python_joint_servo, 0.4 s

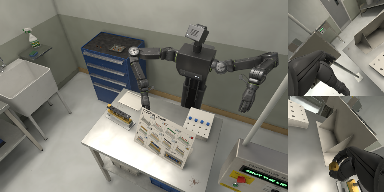R joints 106 62 -123 116 74 -35 23, 493 -208 1047, -1 0 -100, 80 61 -1, 22, tips 12 23 104, 20 57 105, 5 58 105, -9 35 47, -18 35 43. L joints 37 117 -17 118 108 -64 20, 391 412 1303, 0 0 -100, -100 0 0, 81, tips 13 10 103, 18 -89 104, 3 -90 105, -11 -90 102, -24 -88 86. Torso joints 838. Base. Camera 1322 306 2197, -58 -38 -72, -50 87 -5
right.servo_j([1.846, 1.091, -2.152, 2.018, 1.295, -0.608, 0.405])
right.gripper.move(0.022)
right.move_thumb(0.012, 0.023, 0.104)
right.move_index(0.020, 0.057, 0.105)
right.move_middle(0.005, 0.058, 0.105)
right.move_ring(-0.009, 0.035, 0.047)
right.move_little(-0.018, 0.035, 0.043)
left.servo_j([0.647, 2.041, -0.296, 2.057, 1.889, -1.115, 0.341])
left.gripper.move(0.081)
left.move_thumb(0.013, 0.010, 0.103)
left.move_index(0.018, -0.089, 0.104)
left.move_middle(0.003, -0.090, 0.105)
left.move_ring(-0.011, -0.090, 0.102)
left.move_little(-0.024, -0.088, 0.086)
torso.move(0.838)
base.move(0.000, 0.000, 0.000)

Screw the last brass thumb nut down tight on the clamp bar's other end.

right.servo_j([1.758, 1.006, -2.019, 1.532, 1.848, -0.657, -0.259])
right.gripper.move(0.007)
right.move_thumb(0.013, 0.038, 0.100)
right.move_index(0.019, 0.050, 0.103)
right.move_middle(0.005, 0.050, 0.102)
right.move_little(-0.017, 0.034, 0.044)
left.servo_j([0.648, 2.041, -0.296, 2.057, 1.889, -1.115, 0.341])
